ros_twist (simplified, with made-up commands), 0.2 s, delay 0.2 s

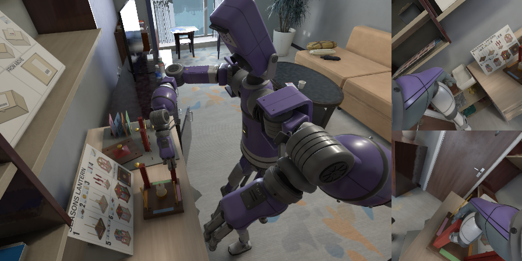R 403 26 165, -1 1 -100, 1 100 1, 18, tips 16 29 124, 24 62 125, 5 62 124, -10 43 56. L 300 500 463, 0 0 -100, -100 0 0, 96, tips 15 12 123, 21 -106 124, 4 -106 125, -13 -107 122. Base. Camera 414 689 893, -15 -76 -63, -97 23 -4

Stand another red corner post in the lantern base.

right_twist: {linear: {x: 0.001, y: -0.002, z: -0.033}, angular: {x: 0.00, y: 0.00, z: 0.00}}
right_gripper: {position: 0.003}
right_thumb: {thumb_x: 0.000, thumb_y: 0.005, thumb_z: -0.002}
right_index: {index_x: 0.000, index_y: 0.000, index_z: 0.000}
right_middle: {middle_x: 0.000, middle_y: 0.000, middle_z: 0.000}
right_ring: {ring_x: 0.000, ring_y: 0.000, ring_z: 0.000}
left_twist: {linear: {x: 0.000, y: 0.000, z: 0.000}, angular: {x: 0.00, y: 0.00, z: 0.00}}
left_gripper: {position: 0.096}
left_thumb: {thumb_x: 0.000, thumb_y: 0.000, thumb_z: 0.000}
left_index: {index_x: 0.000, index_y: 0.000, index_z: 0.000}
left_middle: {middle_x: 0.000, middle_y: 0.000, middle_z: 0.000}
left_ring: {ring_x: 0.000, ring_y: 0.000, ring_z: 0.000}
cmd_vel: {linear: {x: 0.000, y: 0.000}, angular: {z: 0.00}}
